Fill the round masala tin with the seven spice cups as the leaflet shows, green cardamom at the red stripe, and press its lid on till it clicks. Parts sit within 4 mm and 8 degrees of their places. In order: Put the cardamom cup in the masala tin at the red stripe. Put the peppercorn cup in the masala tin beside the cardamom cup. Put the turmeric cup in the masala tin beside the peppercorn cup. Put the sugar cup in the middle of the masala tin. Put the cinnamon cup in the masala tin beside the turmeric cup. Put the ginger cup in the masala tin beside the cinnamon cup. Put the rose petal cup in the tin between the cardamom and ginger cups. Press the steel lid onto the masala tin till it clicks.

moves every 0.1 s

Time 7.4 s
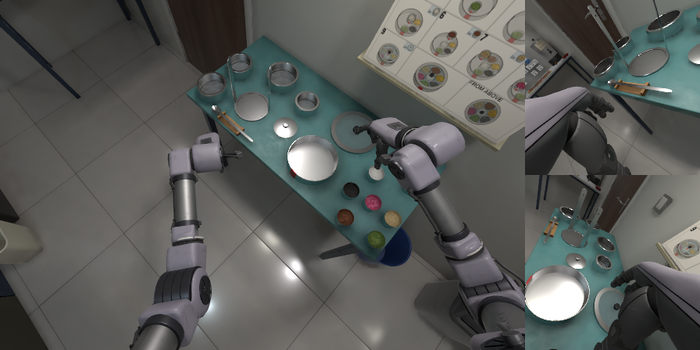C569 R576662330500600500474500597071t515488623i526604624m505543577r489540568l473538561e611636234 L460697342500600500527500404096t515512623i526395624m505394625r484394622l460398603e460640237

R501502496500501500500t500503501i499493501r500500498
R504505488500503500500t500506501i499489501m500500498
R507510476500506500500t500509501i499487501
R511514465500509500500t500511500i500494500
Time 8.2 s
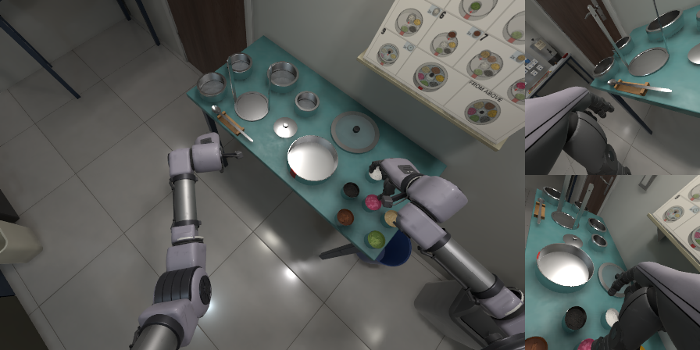C569 R583673304500600500497500600046t515504625i524586626m505544574r489540566l473537559e625626211 L460697342500600500527500404096t515512623i526395624m505394625r484394622l460398603e460640237

R514525453500512500500t500500499i501504500m500500501r500500501
R514526455499511500500i500502500l500500501
R514529454499512500500
R513532456500511500500t500499500
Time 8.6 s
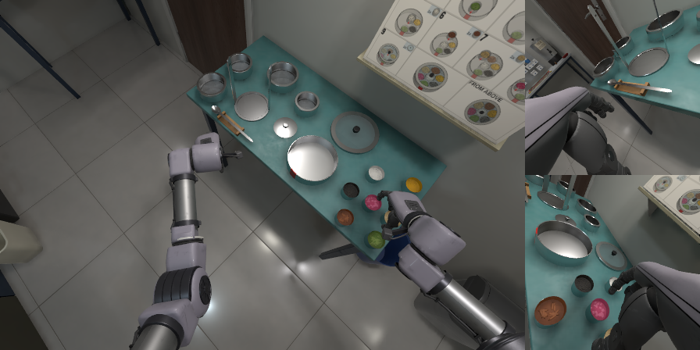C569 R589684286500600500514500599047t515504624i524589626m505544575r489540567l473537560e625620193 L461697342500600500527500404096t515512623i526395624m505394625r484394622l460398603e460640237

R511535459500510500500
R510537465500509500500
R508534475500507500500
R505530485500504500500
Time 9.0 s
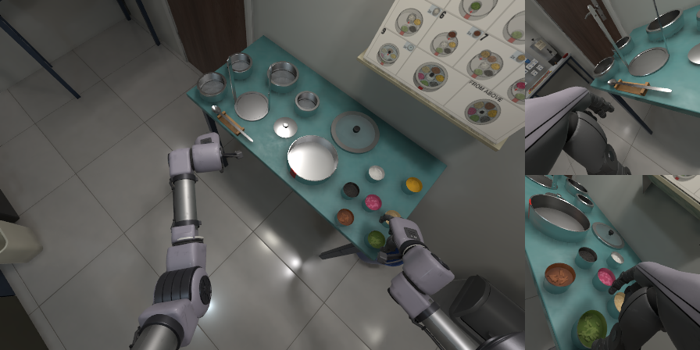C569 R593698273500600500525500597047t515504624i524589626m505544575r489540567l473537560e614622177 L460697342500600500527500404096t515512623i526395624m505394625r484394622l460398603e460640237

R502521493
R501510498
Rr500500499
hold
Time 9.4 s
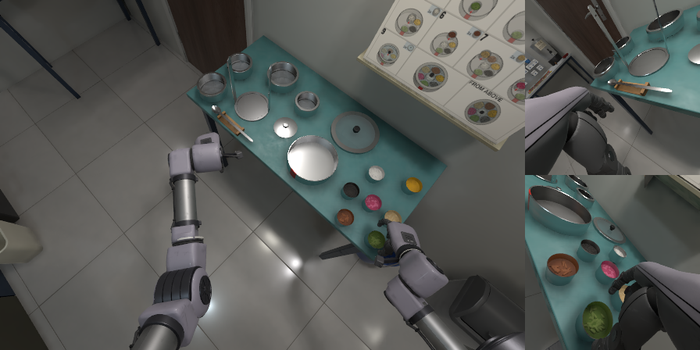C569 R593702272500600500525500597047t515504624i524589626m505544575r489540566l473537560e610625175 L460697342500600500527500404096t515512623i526395624m505394625r484394622l460398603e460640237

hold
hold
R499511500t500502500i500499500
R499521500t500506500i500495500
R499522499t500509500i499492500
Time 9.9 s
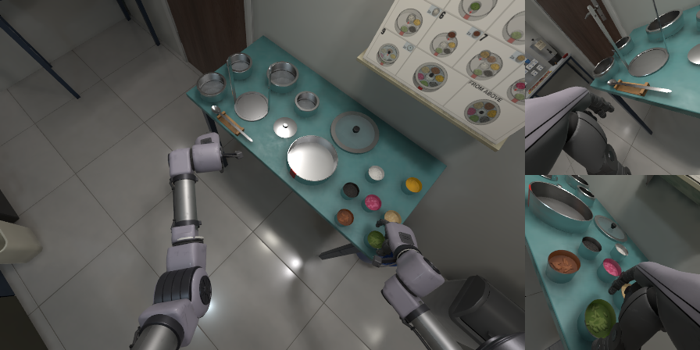C569 R593707272500600500525500597045t515505624i524588626m505544575r489540566l473537560e606627175 L461697342500600500527500404096t515512623i526395624m505394625r484394622l460398603e460640237

R500514499t500505500i500495500
R501506500500501500500t500504500i500495500
Rt500504500i500496500
R500501500
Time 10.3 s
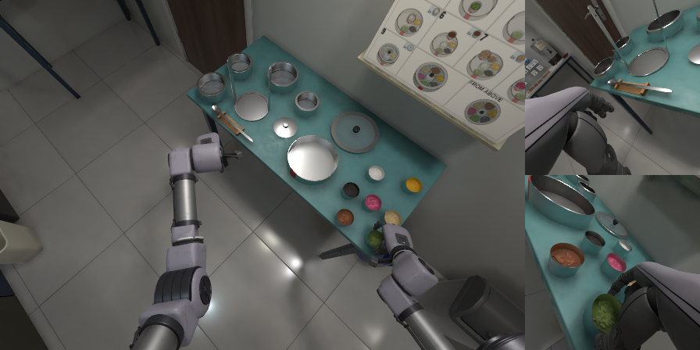C569 R593710272500600500526500597036t515511624i524581626m505544575r489540566l473537560e604629175 L460697342500600500527500404096t515512623i526395624m505394625r484394622l460398603e460640237

Rt500501501
R500499500t500507500i499492499m500500498r500500499l500500498
R500492500t501513499i499486498m500500497r500500497
R500484500t501516498i499485498m500500497l500500497
R498471503500498500500t502517498i499484498m500500497r500500497
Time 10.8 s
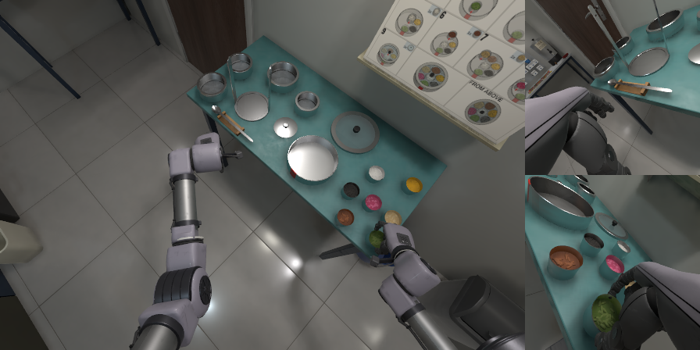C569 R593707272500600500526500597034t514513624i523579625m505544572r489540563l473537558e606628175 L460697342500600500527500404096t515512623i526395624m505394625r484394622l460398603e460640237

R493462508500496500500m500500497r500500497l500500498
R482464520500492500500i499483497m500500497l500500498
R471473532500488500500m500500497r500500497l500500498
R462484540500484501500
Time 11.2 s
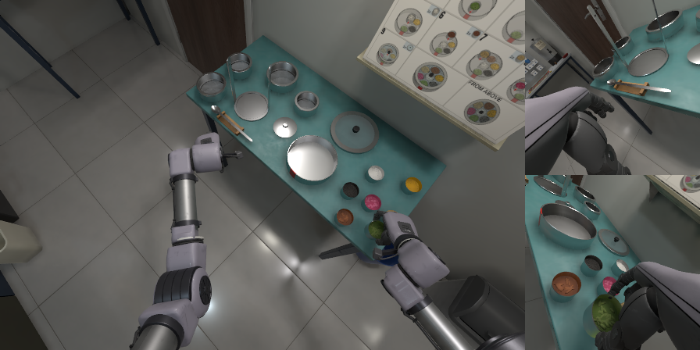C569 R587694279500600500516500599033t514513624i523579626m505544569r489540560l473537555e609628179 L461697342500600500527500404096t515512623i526395624m505394625r484394622l460398603e460640237

R460492543499482500500m500500497r500501497l500500498
R462497542500483500500
R461499543500483500500t503516498i499485498m500500497r500501498l500501498
R460500543500482500500
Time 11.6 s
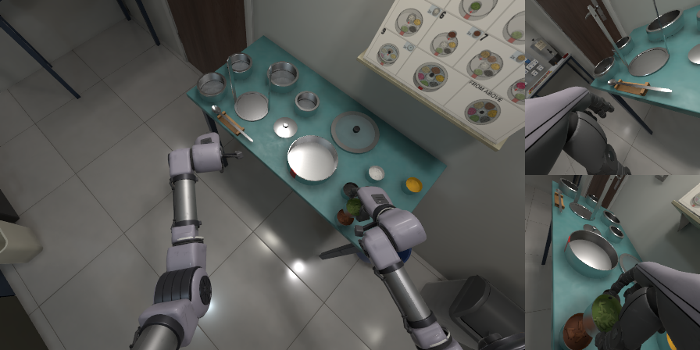C569 R570692296500600500491500600033t514513624i523579626m505544566r488541557l473538553e591645193 L460697342500600500527500404096t515512623i526395624m505394625r484394622l460398603e460640237

R460500543500482500500t503515498m500501498r500501499l500501498
R461499543500482500500
R462499543500483500500t502514498m500501498r500501499l500501499
R462500542500483500500i499486498r500501499l500501499
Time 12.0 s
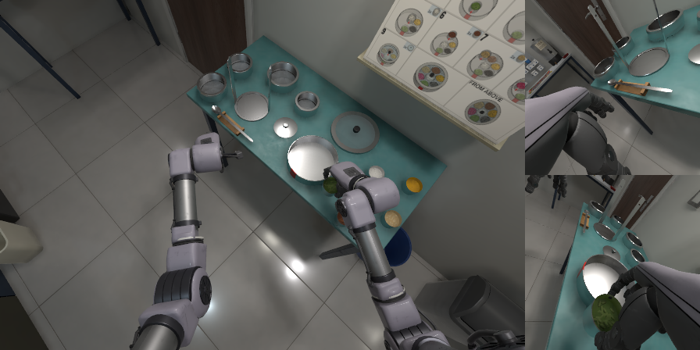C569 R554692314500600499466501594034t515513624i523579626m505545563r488542556l473539552e575653213 L460697342500600500527500404096t515512623i526395624m505394625r484394622l460398603e460640237

R461501542500483500500t502513499
R463503541501483500500l500501499
R467505537501485501500i499487498
R475509528500488501500
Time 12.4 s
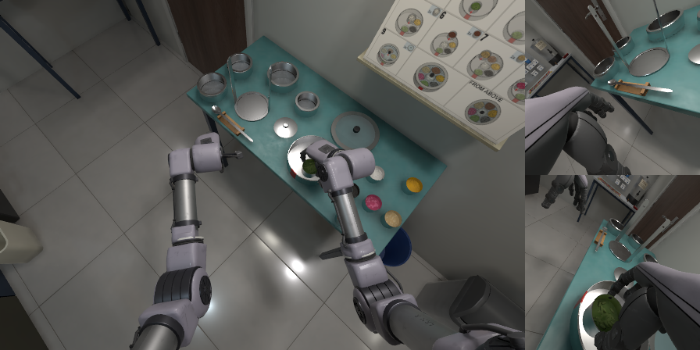C569 R539693331500600500445500583034t515513624i523579626m505545562r488543556l472540550e562653233 L460697342500600500527500404096t515512623i526395624m505394625r484394622l460398603e460640237

R483512518500492500500t502514498i499486498
R493509508t502515498
hold
R500500500
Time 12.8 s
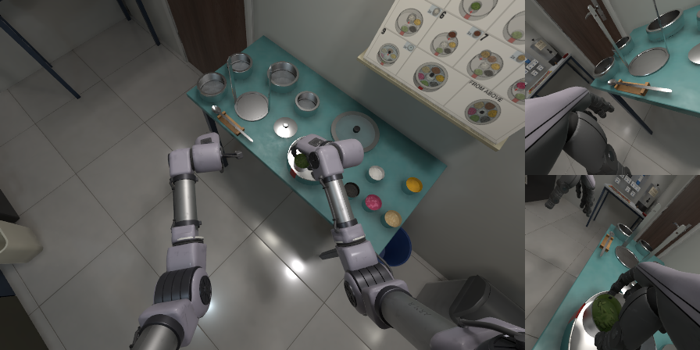C569 R534696336500600500439501579034t515513624i523579626m505545562r488543556l472540550e558652239 L460697342500600500527500404096t515512623i526395624m505394625r484394622l460398603e460640237

hold
Rt502514499
R500501499
R501504499
R501508499
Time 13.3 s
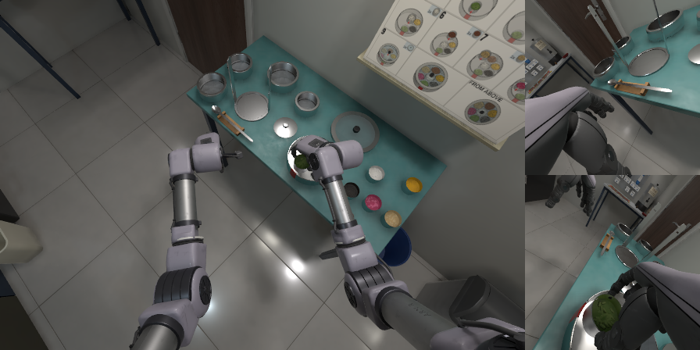C569 R534698336500600500439500579034t515513625i523579626m505545562r488543556l472540550e558652238 L460697342500600500527500404096t515512623i526395624m505394625r484394622l460398603e460640237

R500512500
R500516500
R499519500
R499519499
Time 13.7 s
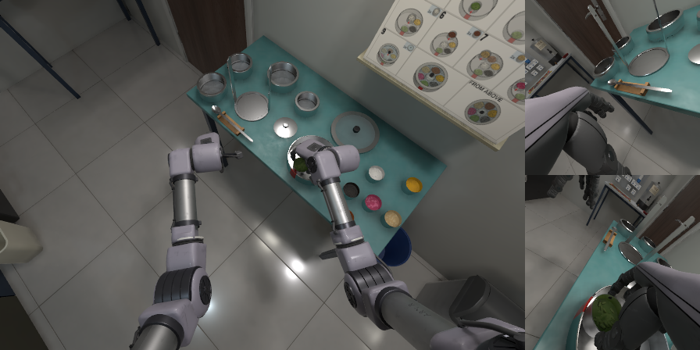C569 R534705336500600500439500579034t515513625i523579626m505545562r488543556l472540550e558652238 L460697342500600500527500404096t515512623i526395624m505394625r484394622l460398603e460640237

R499517499t501511499i499489499
R500512500t501504500i500496500
R500507500t500499500i500501500
hold
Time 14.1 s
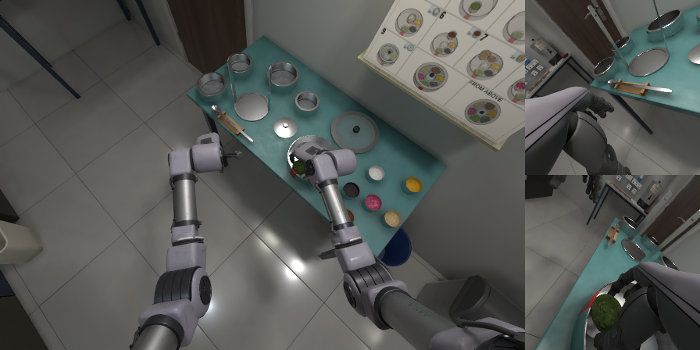C569 R534709336500600500439500579036t515511625i524581626m505545562r488543556l472540550e558652238 L460697342500600500527500404096t515512623i526395624m505394625r484394622l460398603e460640237

R500501500t500499500i500501500
Rt500499500
Rt500497500i500503500
R500499500t500496500i500503500
R500491500t500498500m500500501r500500501l500500501
R502482499500499500500m500499505r500499505l500499504
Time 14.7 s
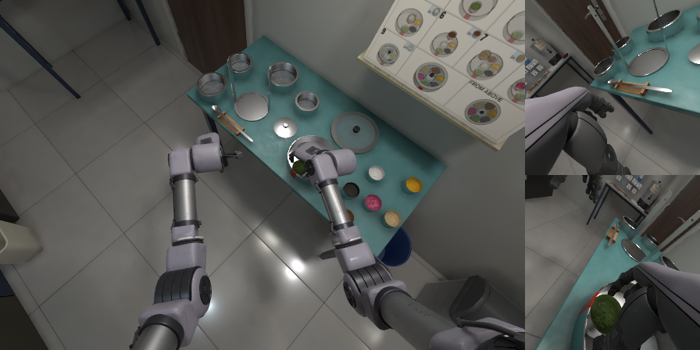C569 R534708335500600500439500579042t515508625i524584626m505545562r488543556l472540550e558652238 L460697342500600500527500404096t515512623i526395624m505394625r484394622l460398603e460640237

R512475495500495500500m500499506
R524475489500490500500t500498500i500503500m500500506r500499505l500499504
R535482483500485500500t500496500i500505500m500500506r500499505l500499505
R540490480500482501500m500500506r500499505
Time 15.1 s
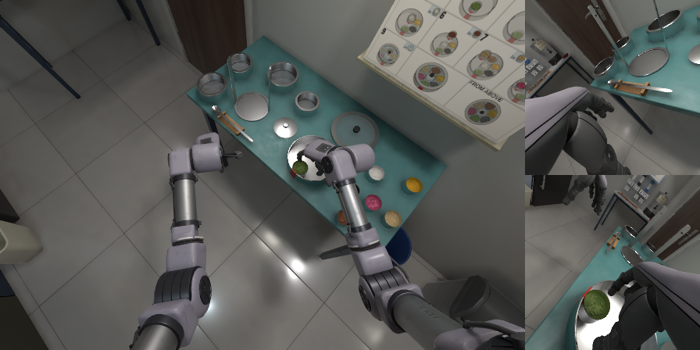C569 R542699332501600501430500571044t515506625i524586626m505544570r488541562l473539556e569652236 L460697342500600500527500404096t515512623i526395624m505394625r484394622l460398603e460640237

R543497479499481501500r500499504l500499504
R543499479499481500500r500499502
R544501479499481500500
R542502480500482501500
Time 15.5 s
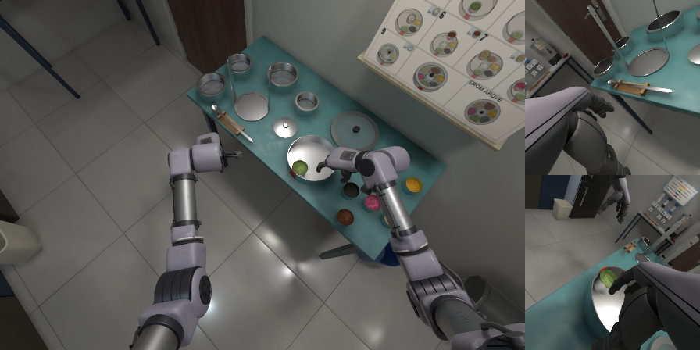C569 R560698323501600500413500549047t515504625i524589626m505544574r489540566l473538559e593647233 L460697342500600500527500404096t515512623i526395624m505394625r484394622l460398603e460640237

R542505481500482501500
R538509482499484500500
R528513487499488500500
R516515492500493500500
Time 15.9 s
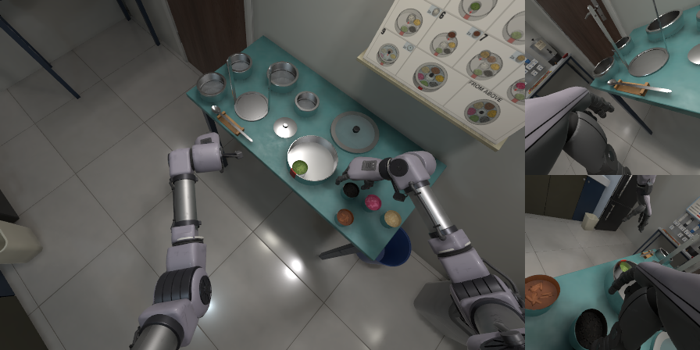C569 R575701316500600500404500529047t515504625i524589626m505544574r489540566l473538560e609638233 L461697342500600500527500404096t515512623i526395624m505394625r484394622l460398603e460640237

R507511496500497500500
hold
hold
hold
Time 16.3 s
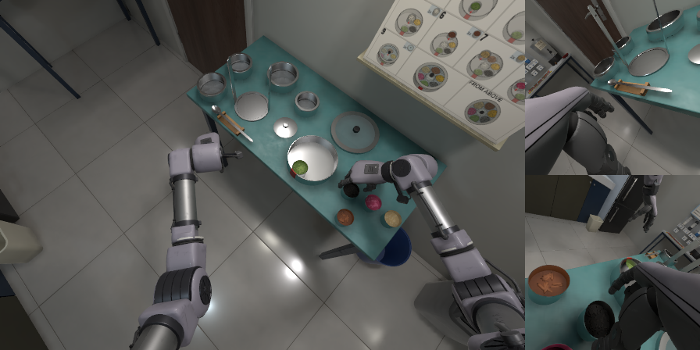C569 R577704315500600500403500526047t515504625i524589626m505544574r489540566l473538560e609638233 L460697342500600500527500404096t515512623i526395624m505394625r484394622l460398603e460640237

R500509500t500502500i500498500
R501518500t500505500i499495500
R501519500t500508500i499491500
R500512501500499500500t500502500i500499500
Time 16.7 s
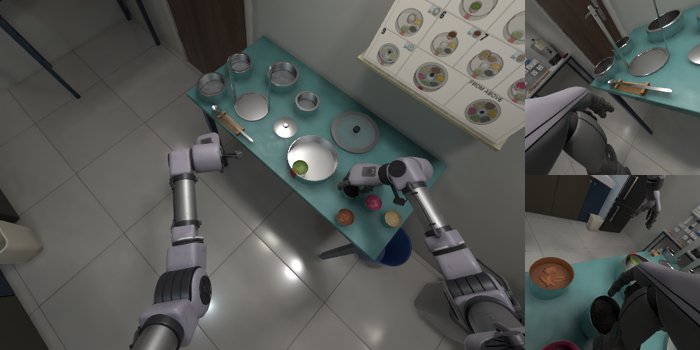C569 R577710315500600500403500526039t515509625i524583626m505544574r489540566l473538560e606640234 L460697342500600500527500404096t515512623i526395624m505394625r484394622l460398603e460640237

R501507501t501504500i500496500m500500499l500500499
R500502500500500500500t500498500i500499500m500499500l500499500
Rt500502500i500496500
Rt500502500i500496500m500500501l500500501
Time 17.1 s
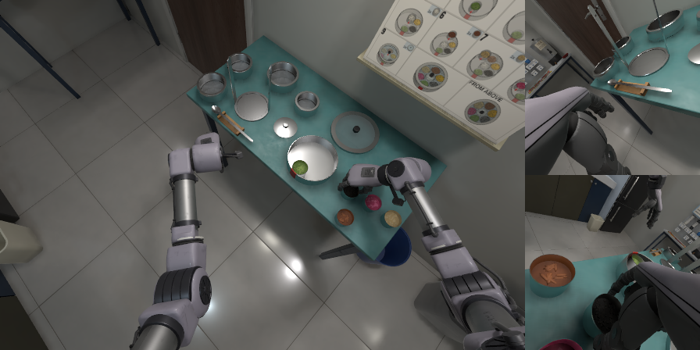C569 R577711315500600500403500526037t515510625i523580626m505543574r489540566l473537560e605641234 L460697342500600500527500404096t515512623i526395624m505394625r484394622l460398603e460640237

hold
R501499500t500498500i500499500
R501493500t500504500i499494499m500500499l500500499
R500485501t500511499i499489498m500500497r500500497l500500497
R497473502500499500500t501516498i499484497
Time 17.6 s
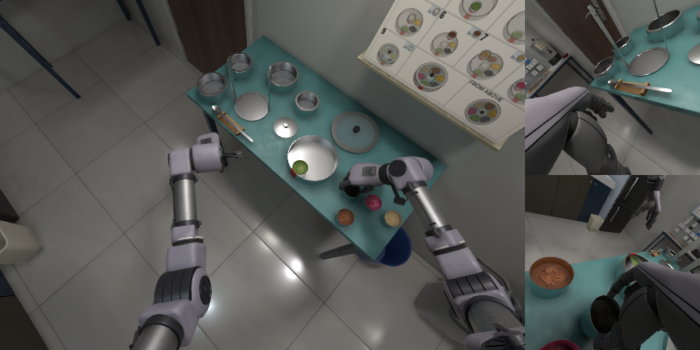C569 R577708315500600500403500526035t515510625i523578626m505544573r489540565l473538559e607640234 L460697342500600500527500404096t515512623i526395624m505394625r484394622l460398603e460640237

R492464504500497500500t501516498m500500497r500500497
R480464510500491500500t502517498i499484497m500500497r500500497l500500498
R467470518500486500500m500500497l500500498
R458483522500483500500m500500497r500500497l500500498
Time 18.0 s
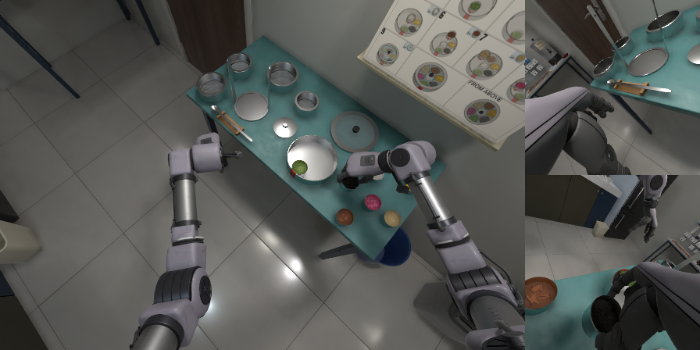C569 R570694319500600500401500515034t514512624i523577625m505544569r489540561l473538556e605639239 L461697342500600500527500404096t515512623i526395624m505394625r484394622l460398603e460640237

R455493524499481500500t503515499i499485498m500500497r500501497l500500498
R458501522499481500500t503514499i499486498m500500497l500500498
R461505521500483500500t503513499m500500497r500501497l500501498
R470509515500487500500i499487498m500500497r500501498l500501498
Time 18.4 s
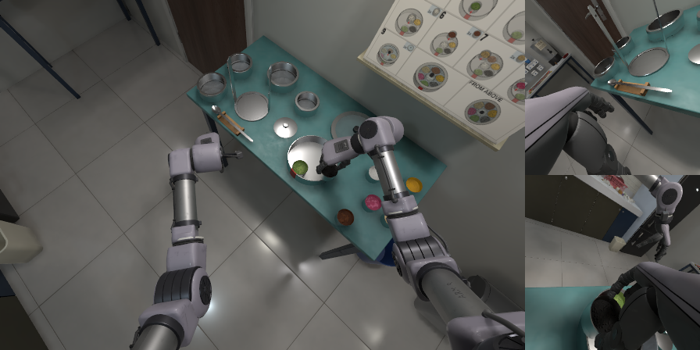C569 R552694328500600500401500489034t514511624i523577626m505544566r488541558l473538554e581644254 L460697342500600500527500404096t515512623i526395624m505394625r484394622l460398603e460640237

R481512509500492500500t502512499i499489498r500501498l500501498
R491509504500496500500t502511499m500501498r500501499
Rr500501499l500501499
hold
